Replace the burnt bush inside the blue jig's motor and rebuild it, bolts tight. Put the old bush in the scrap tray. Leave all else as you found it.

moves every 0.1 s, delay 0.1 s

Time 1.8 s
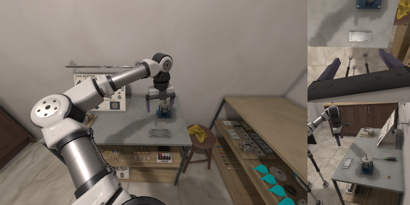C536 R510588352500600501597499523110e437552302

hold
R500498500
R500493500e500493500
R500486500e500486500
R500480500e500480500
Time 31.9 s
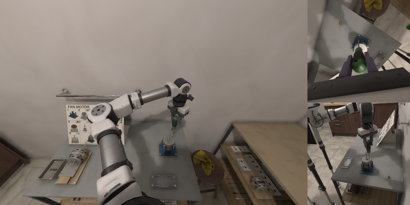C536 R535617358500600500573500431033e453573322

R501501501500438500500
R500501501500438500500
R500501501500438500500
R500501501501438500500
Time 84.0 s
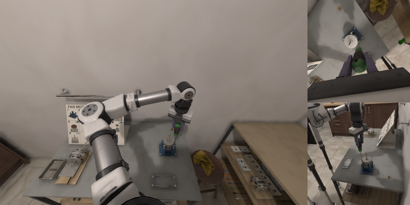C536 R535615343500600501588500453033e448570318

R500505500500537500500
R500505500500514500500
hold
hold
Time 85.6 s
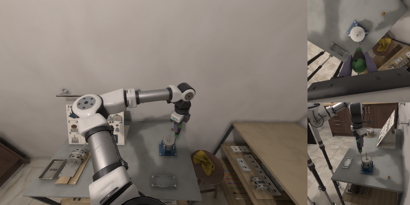C536 R535616344500600500556500583033e449559315

R500501501501438500500e500497499
R499501501501438500500
R499501501501438500500e498505501
R499501501501438500500
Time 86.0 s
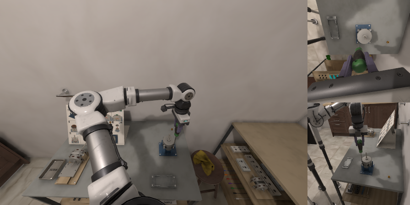C536 R535616344500600500470500596033e449555314

R500501501501438500500e499504501
R499501501501438500500e499503500
R499501500501438501500
R499501500501438501500e499500499
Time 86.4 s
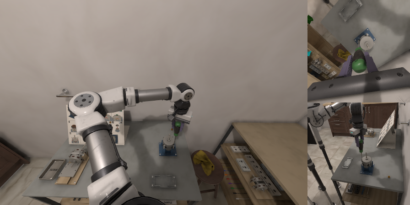C536 R535616344500600500407500536033e448557314

R500501500501438501500
R500501500500442501500e499505502
R500497500500463500500e498507502
R500493500501490500500
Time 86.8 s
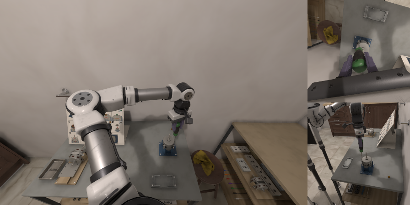C536 R534616344501600500413500451033e448556314

R500494501500522500500
R500497501500548500500
R501499501500560500500
R501500500500562500500e500511504
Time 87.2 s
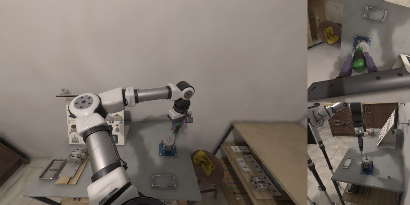C536 R534614344501600500404501471033e448559315

R501500500500562500500
R501500500500562500500
R500500500500562500500
R501500500500562500500
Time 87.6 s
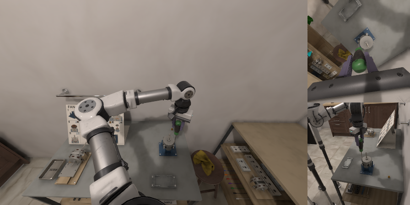C536 R535614344500600501418500557033e448565317

R501499500500562500500
R501500500500562500500
R500500499499561500500e500500500
R500500499499561500500
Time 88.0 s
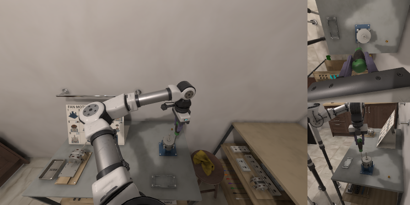C536 R535614344500600501494499600033e449571319

R500499499500562500500e499502500
R501500499500562499500e498496498
R500500500500562500500
R500500499500562500500e500505501
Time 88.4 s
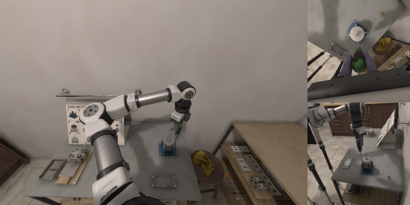C536 R535614343500600501574499568033e448570318

R500500499499562500500e499497499
R499500500500562500500e498495498
R499499500500562500500
R499500499500562500500
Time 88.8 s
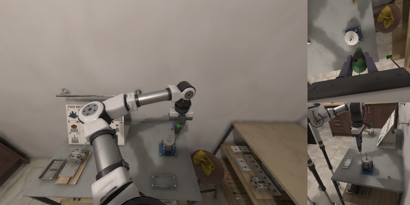C536 R535614343500600501599500484033e448569318

R500502500500562500500
R499504500500558500500
R500505500500537500500
R500505500500514500500
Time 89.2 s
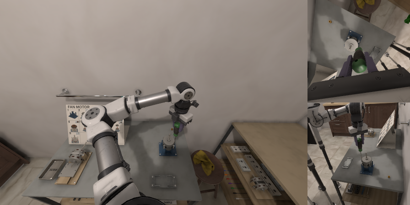C536 R535615343501600500551500414033e448575319

hold
R500501500500500500500
hold
hold
R500501500500475500500
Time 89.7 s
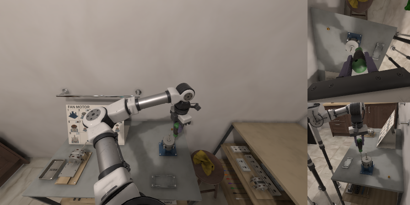C536 R535616343500600500540500408033e448577319

R500501500500450500500
R501501500500439500500
R501501501500438500500
R501501501500438500500
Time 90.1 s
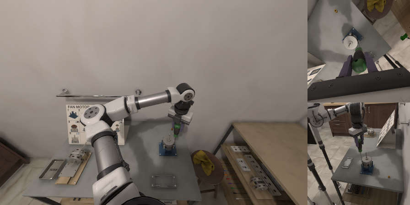C536 R535616343500600501588500453033e448573319

R501501501500438500500
R501501501500438500500
R501501501500438500500
R500501501501438500500
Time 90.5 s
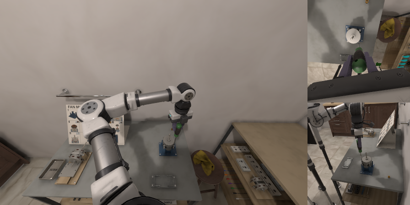C536 R535616343500600500592500540033e448567318

R500501500501438500500
R500501501501438500500
R500501501501438500500
R500501501501438500500
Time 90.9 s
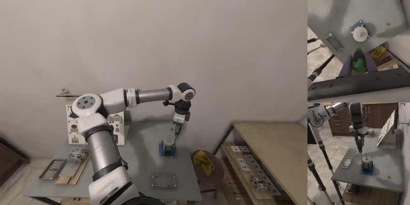C536 R535616344500600500526500597033e449559316

R500501501501438500500e498495497
R499501501501438500500e498503500
R499501501501438500500e497502499
R499501501501438500500e498503500
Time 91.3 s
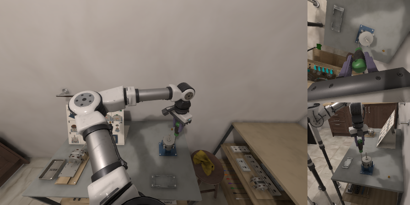C536 R535616344500600500440500580033e449556314

R499501501501438500500
R500501501501438501500e498502500
R500501500501438501500e500501500
R500501500501438501500e500500500
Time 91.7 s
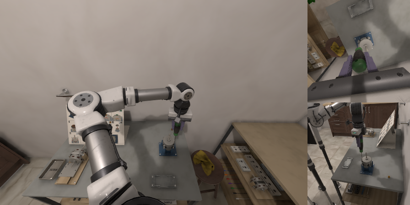C536 R535616344500600500400500503033e448556314

R499501500501438500500e499500499
R499501500501439500500e499497498
R500501500500440501500e500502501
R500501500500441501500
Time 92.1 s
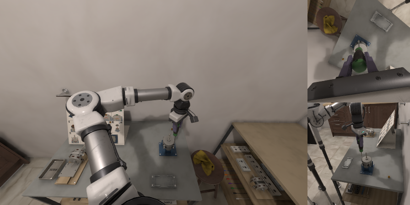C536 R534616343501600500435501424033e448556314

R500501500500445501500e502490497
R500501500500464501500
hold
R500501500500498500500
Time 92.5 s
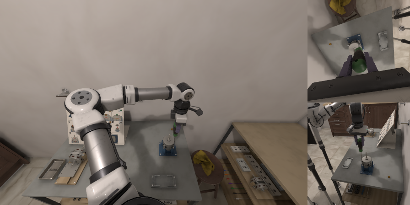C536 R535616343500600500492500400033e449553313

hold
R500500500
R500495499
R500490499500504500500
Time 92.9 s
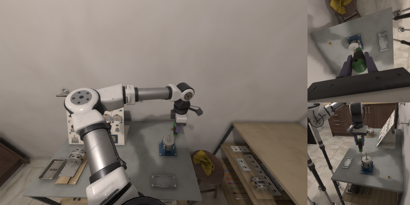C536 R534616343501600500493500400033e448553313

R500487500500524500500
R500488500500546500500
R499493499500557500500
R498497498500559500500e496521506
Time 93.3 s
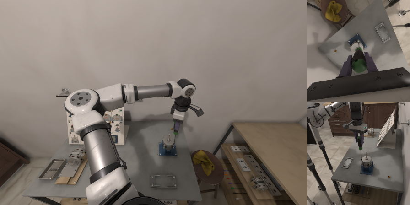C536 R534611343500600500451500413033e448554313

R496499496500559500500
R496500496500559500500
R494500495500559500500
R493501495500559499500
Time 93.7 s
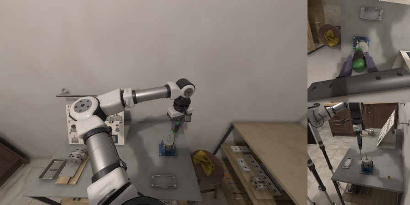C536 R533611342500600500402500480033e447562315

R491500495500559499500e492512497
R490500496500558500500e491502494
R489500497500558500500e492505495
R489500498499559500500e491499493
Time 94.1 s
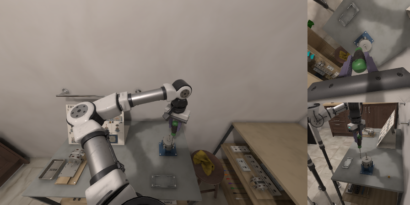C536 R529611340500600501420500560033e443567314

R489501501499559500500e491500493
R489500502500559500500e491497492
R490500503500559500500e491500493
R490499504500559500500e494505496
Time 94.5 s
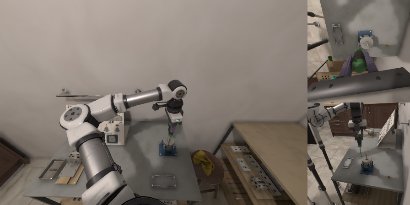C536 R524611340500600500493500600033e439567311

R492500505500559500500e495498495
R493500506500559500500e496501497
R494500505500559500500e498500498
R496500504499559500500e498498498
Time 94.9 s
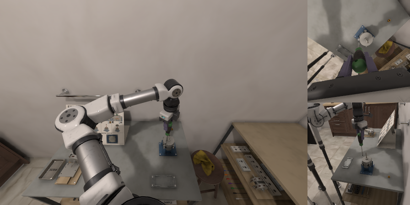C536 R521611342500600501571499571033e437567309

R497500503500559500500e498502499
R499501501500559500500e499499499
R499505500500559500500e499500499
R499507500500559500500e499508501
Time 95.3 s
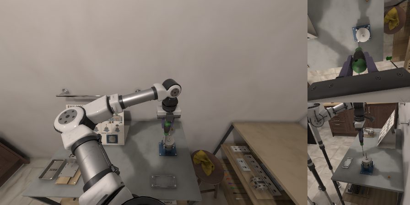C536 R520612343500600501600500493033e437568309

R499510500500559500500e498519503
R500510500500556500500e500519504
R500509500500536500500
R500508499
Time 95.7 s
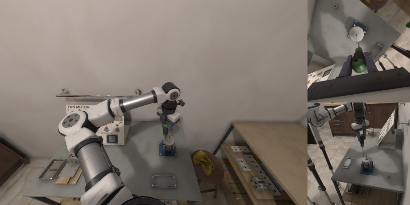C536 R519616343500600501564500423033e436573309

R500505499500502500500
hold
hold
R500502501499475500500
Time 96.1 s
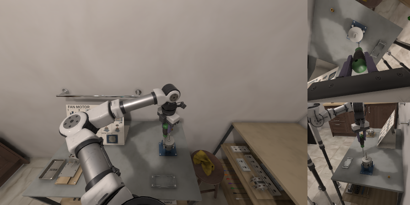C536 R519617343500600501560501420033e436575310

R500502502499451500500
R500502502500440500500
R501502501500439500500
R500502501500438500500
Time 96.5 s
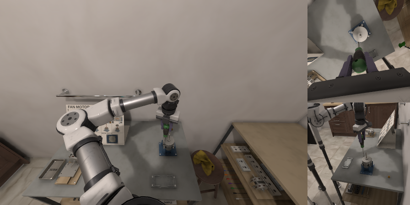C536 R520617344500600501596500473033e436571309

R500501501500439500500
R500501501500439500500
R500501501500439500500
R500501500501439500500
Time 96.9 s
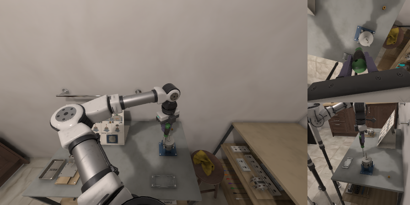C536 R520617344500600500582500558033e436564308

R500501500501439500500
R500502501500440500500
R500502501500440500500e502489497
R500502501500440500500e500500500
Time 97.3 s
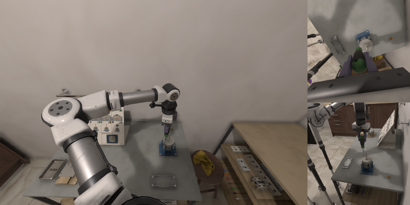C536 R520617344500600500508500600033e437557305

R500502500501440500500
R500501500501440500500e499503500
R500502500501439500500e499503500
R499501501500439500500e499502500
